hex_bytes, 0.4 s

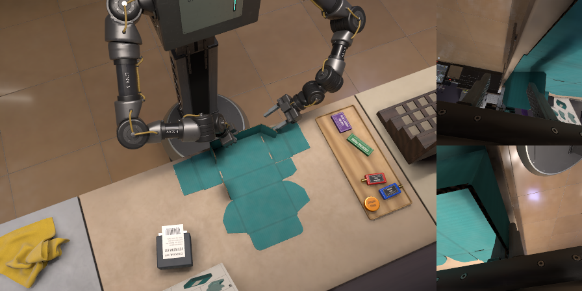R 72 1363 619, 40 90 14, -37 2 93, 3. L 227 1357 690, -73 61 -31, 37 -2 -93, 64. Base. Camera 2251, 1 92 40, 100 -1 0

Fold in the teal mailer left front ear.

800800800800800800FFF6658CFA008047F47F9C52800800800
